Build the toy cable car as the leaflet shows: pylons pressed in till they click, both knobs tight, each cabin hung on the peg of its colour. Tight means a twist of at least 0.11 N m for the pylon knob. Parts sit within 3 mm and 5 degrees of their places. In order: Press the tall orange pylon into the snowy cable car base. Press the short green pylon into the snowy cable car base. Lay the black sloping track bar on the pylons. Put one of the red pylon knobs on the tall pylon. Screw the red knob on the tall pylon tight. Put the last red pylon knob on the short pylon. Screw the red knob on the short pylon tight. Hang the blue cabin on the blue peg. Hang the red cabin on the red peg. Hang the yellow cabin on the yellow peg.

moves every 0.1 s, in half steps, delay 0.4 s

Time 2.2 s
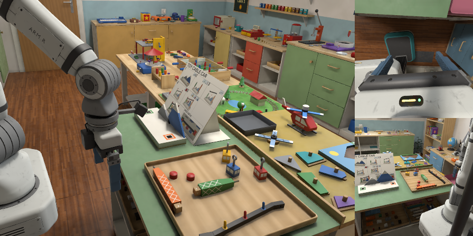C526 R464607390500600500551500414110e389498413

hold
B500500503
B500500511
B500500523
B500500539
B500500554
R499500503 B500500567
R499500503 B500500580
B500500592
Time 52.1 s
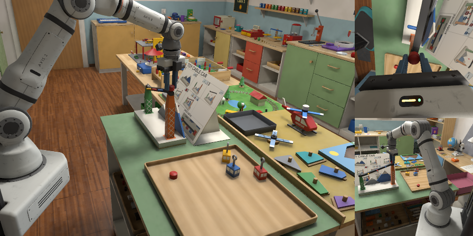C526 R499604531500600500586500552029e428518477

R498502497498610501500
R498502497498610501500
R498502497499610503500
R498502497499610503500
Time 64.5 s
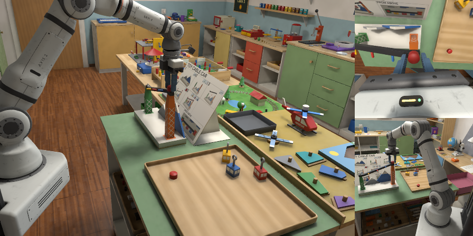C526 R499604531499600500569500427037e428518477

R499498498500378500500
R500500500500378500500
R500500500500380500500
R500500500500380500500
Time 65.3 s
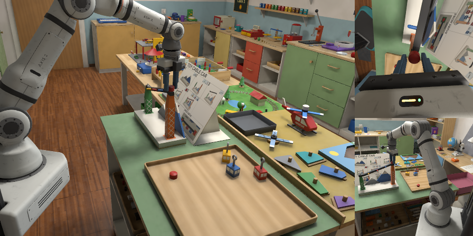C526 R499604531500600499558501582037e428518477

R500500500500452500500
hold
hold
hold
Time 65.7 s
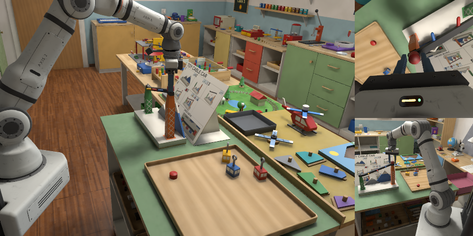C526 R499604531500600499475501597037e428518477

hold
R500500500500500500463
hold
hold
hold
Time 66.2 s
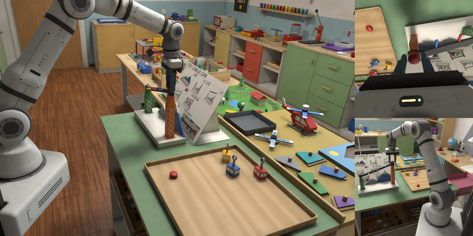C526 R499604531500600500464500593037e428518477

hold
hold
R500498500500508500500
R500498500500546500500
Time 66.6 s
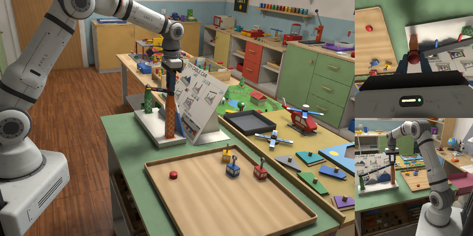C526 R499604531500600499464501593029e428518477

R500500500500586500500
R502500499500608500500
R502500499500612500500
R501500497500612500500
R501500497500612500500
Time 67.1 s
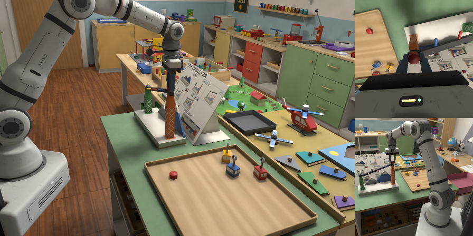C526 R499604531500600499486501599029e428518477

R501500497500612500500
R501500497500612500500
R501500497498612501500
R501500497498612501500
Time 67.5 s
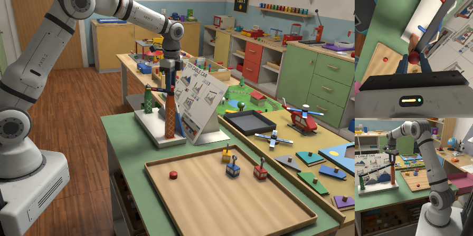C526 R499604531500600500562500578029e428518477

R499500496500612500500
R498500497498612501500
R498500497498612501500
R498500497498612501500
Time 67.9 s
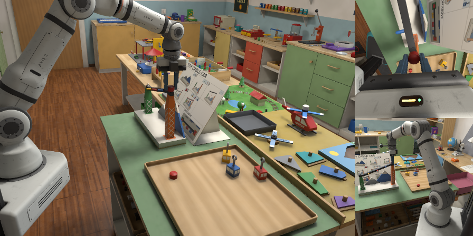C526 R499604531500600500600500508029e428518477

R498500497498612501500
R498500497498612501500
R498500497498612501500
R498500497498612501500
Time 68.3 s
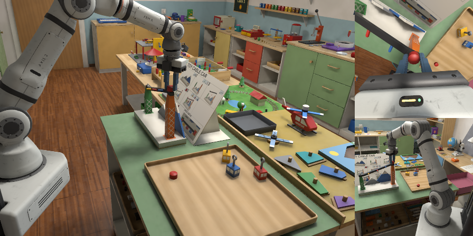C526 R499604531500600500574500432029e428518477

R497500499498612501500
R497500499498612501500
R497500499498612501500
R497500499498612501500
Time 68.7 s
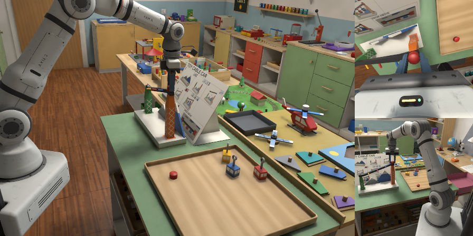C526 R499604531500600500500500400029e428518477

R497500499498612501500
R497500499498612501500
R497500499498612501500
R499500498501612502500
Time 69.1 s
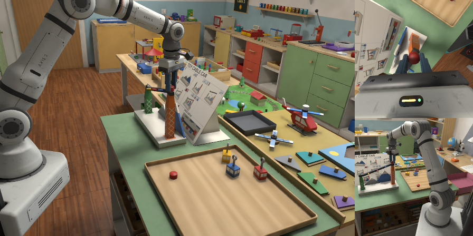C526 R499604531500600500427500432029e428518477

R500500500501612502500
R500500500498604501500
R500498500498566501500
hold
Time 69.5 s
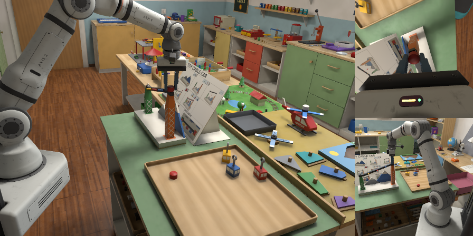C526 R499604531500600500400500507029e428518477

hold
hold
R500498500500500500510
R500498500500500500508
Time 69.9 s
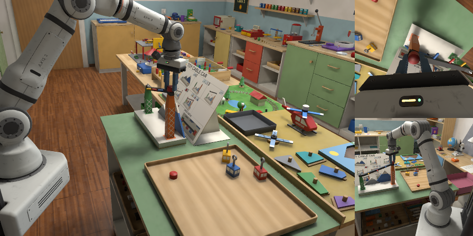C526 R499604531500600499422500562029e428518477

hold
hold
R500502500500474500500
R500500500500426500500
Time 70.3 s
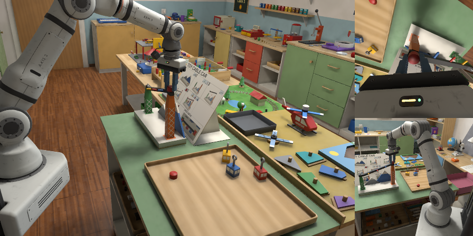C526 R499604531500600499422500562038e428518477

R499500498501392502500
R499500498501382502500
R500500500502380499500
R500500500502380499500
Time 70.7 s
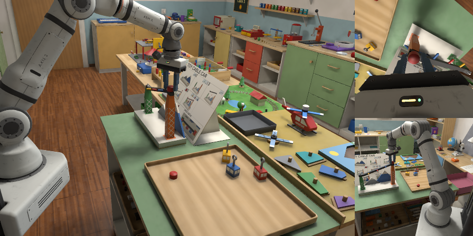C526 R499604531500600499409500542037e428518477

R500498500500378500500
R500498500500378500500
R500500500500380500500
R500500500500380500500
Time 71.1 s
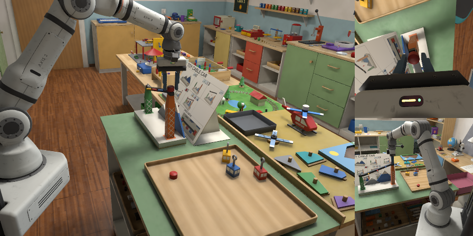C526 R499604531500600500410500457037e428518477

R500500500500380500500
R500500500501380502500
R500500500500378500500
R500500500500378500500
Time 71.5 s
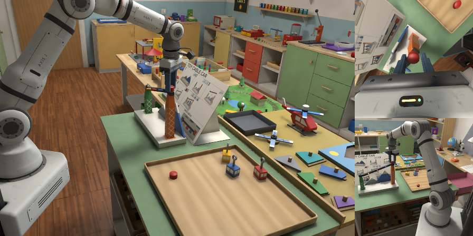C526 R499604531500600500476500403037e428518477

R500500500500380500500
R500498500500380500500
R500500500500380500500
R500500500500380500500
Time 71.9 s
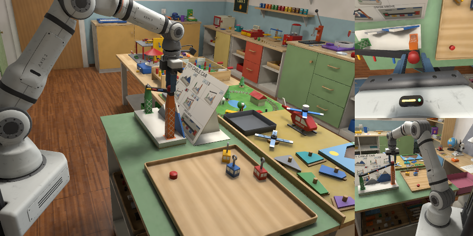C526 R499604531500600500561500420037e428518477

R500500500500380500500
R499498498500378500500
R499500498500378500500
R500500500501380502500
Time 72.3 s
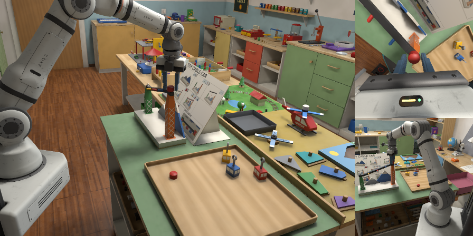C526 R499604531500600500600500496037e428518477

R500500500501380502500
R500500500502380499500
R499500498502380499500
R500498500500378500500
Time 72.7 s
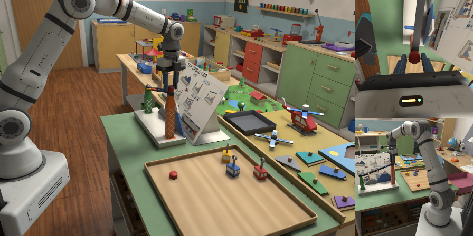C526 R499604531499600499566501575037e428518477

R503498501500404500500
R500500500500452500500
hold
hold
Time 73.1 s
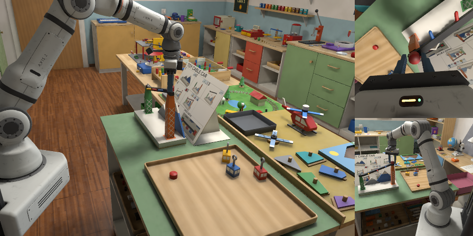C526 R499604531500600499484500599037e428518477

hold
R500500500500502500463
hold
hold
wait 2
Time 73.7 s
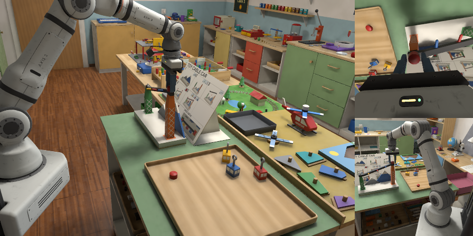C526 R499604531500600499463501593037e428518477

hold
R500498500500524500500
R500498500500568500500
R502500499500600500500
